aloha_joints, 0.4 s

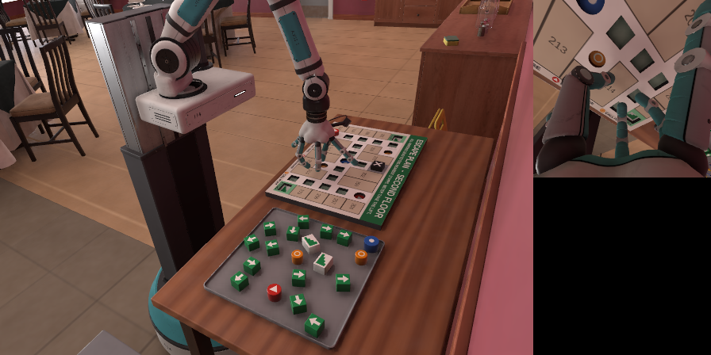R joints -27 34 127 1 19 116, 417 182 65, 0 0 -100, 0 -100 0, 45, tips 0 -31 146, 112 -36 130, 18 25 146, -18 25 146, -113 -37 129. Torso joints 746. Base. Camera 956 -676 689, -55 63 -55, 78 61 -9
[-0.466, 0.586, 2.217, 0.015, 0.338, 2.024, 0.29, 0.000, -0.031, 0.146, 0.112, -0.036, 0.130, 0.018, 0.025, 0.146, -0.018, 0.025, 0.146, -0.113, -0.037, 0.129, 0.746, 0.000, 0.000, 0.000]

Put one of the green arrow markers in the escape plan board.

[-0.163, 0.592, 2.207, -0.008, 0.346, 2.250, 0.29, 0.000, -0.032, 0.146, 0.113, -0.037, 0.129, 0.018, 0.025, 0.147, -0.018, 0.025, 0.146, -0.112, -0.036, 0.130, 0.746, 0.000, 0.000, 0.000]
